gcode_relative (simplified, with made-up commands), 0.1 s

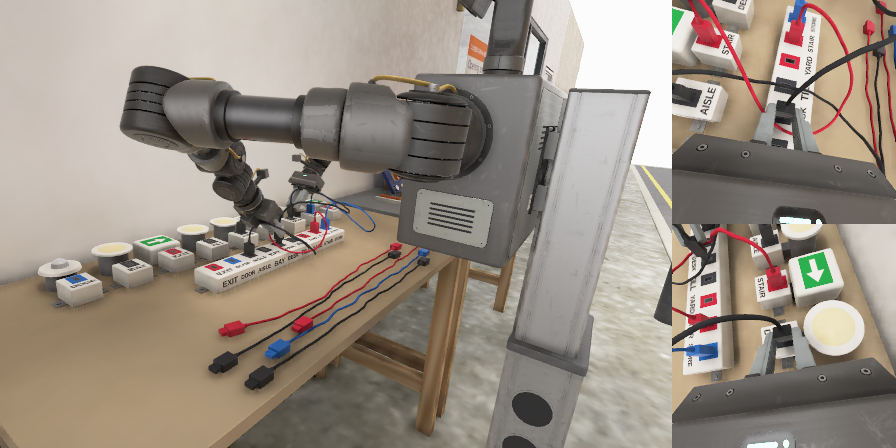R 687 -212 80, 0 68 -73, 100 0 0, 23. L 541 26 79, -1 -69 -73, -100 0 0, 23. Base. Camera -130 756 400, 53 -80 -28, -82 -57 7

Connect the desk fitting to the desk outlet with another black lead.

T1 G91 G1 X0.2 Y-0.1 Z-3.7 A0.0 B0.0 C0.2 S0.3
T2 G91 G1 X0.3 Y0.4 Z-3.1 A0.2 B-0.1 C0.0 S0.3
